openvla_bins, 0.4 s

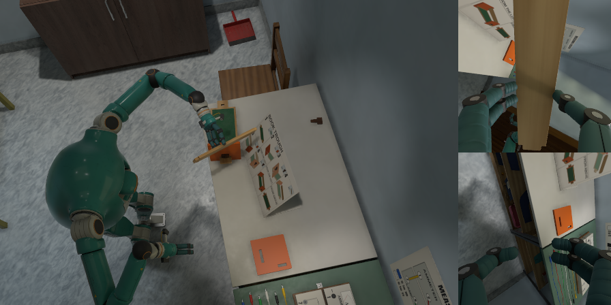R -183 407 1590, 58 21 79, 81 -24 -54, 47, tips 0 -32 130, 12 32 130, -12 31 130. L -37 -34 1672, 46 88 -14, 32 -31 -90, 54, tips 0 37 145, 12 -34 146, -12 -34 146. Base. Camera 1827, -6 -43 -90

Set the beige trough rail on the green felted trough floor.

128 128 128 128 128 128 94 128 128 128 128 128 128 128 128 128 107 75 159 96 148 95 79 128 128 128 128 128 128 128 128 128 128 128 128
